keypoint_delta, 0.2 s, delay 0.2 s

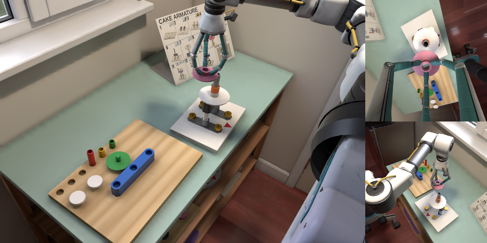R 114 558 846, 0 100 0, 8 0 -100, 28, tips 0 -21 198, 17 10 199, -18 10 199. Base. Camera 830, 5 69 73, 100 -7 0

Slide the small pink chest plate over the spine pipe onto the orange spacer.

R505503504502501485499501515t500509498i487494496m513493496
